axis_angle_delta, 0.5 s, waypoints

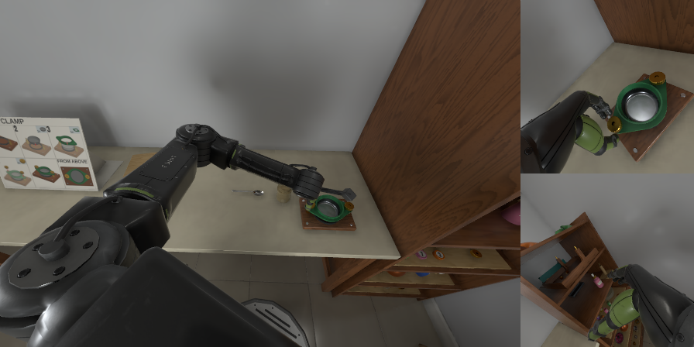R 208 -456 430, 80 47 -37, 53 -85 6, 96, tips 15 -12 123, 21 106 124, 4 106 125, -13 107 122, -28 104 102. L 490 58 84, -3 -8 -100, -98 -17 4, 37, tips 16 -21 124, 24 -72 125, 6 -73 125, -10 -42 57, -22 -41 52. Base. Head 29 47. Camera 90 36 620, 59 33 -73, 49 -87 0

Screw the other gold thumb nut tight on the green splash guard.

right position: 0.0 0.0 0.0; rotation: 0.04 -1.00 0.03 0.1; thumb: 0.0 0.0 0.0
left position: -1.9 0.7 -0.1; rotation: 0.89 0.46 -0.01 4.4; gripper: 4.9; thumb: -0.1 0.7 0.0; index: 0.0 -0.7 0.0; middle: 0.0 -0.6 0.0; ring: 0.0 0.1 0.6; little: 0.0 0.1 0.6
base: 0.0 0.0 0.0
